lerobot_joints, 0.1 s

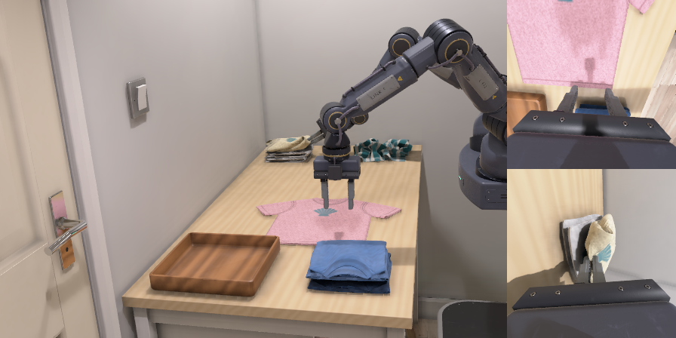R joints -8 59 -35 86 -23 -28 -66, 713 -312 66, 87 -6 -50, 50 0 87, 4. L joints 29 34 3 78 -23 60 -107, 488 462 103, 0 0 -100, -100 0 0, 51. Torso joints 482. Base. Camera 265 1873 634, 29 -92 -28, -96 -27 -8
{"right_j1.pos": -7.7, "right_j2.pos": 59.4, "right_j3.pos": -35.1, "right_j4.pos": 86.5, "right_j5.pos": -23.3, "right_j6.pos": -28.2, "right_j7.pos": -65.6, "right_grip.pos": 4, "left_j1.pos": 29.2, "left_j2.pos": 34.2, "left_j3.pos": 3.2, "left_j4.pos": 78.4, "left_j5.pos": -22.5, "left_j6.pos": 59.9, "left_j7.pos": -106.5, "left_grip.pos": 46, "t1.pos": 481.9, "forward.pos": 0.0, "left.pos": 0.0, "turn_left.pos": 0.0}

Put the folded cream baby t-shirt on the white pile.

{"right_j1.pos": -5.9, "right_j2.pos": 58.4, "right_j3.pos": -33.6, "right_j4.pos": 87.9, "right_j5.pos": -26.3, "right_j6.pos": -31.5, "right_j7.pos": -65.3, "right_grip.pos": 23, "left_j1.pos": 29.2, "left_j2.pos": 34.2, "left_j3.pos": 3.2, "left_j4.pos": 78.4, "left_j5.pos": -22.5, "left_j6.pos": 59.9, "left_j7.pos": -106.5, "left_grip.pos": 46, "t1.pos": 481.9, "forward.pos": 0.0, "left.pos": -0.1, "turn_left.pos": 0.0}
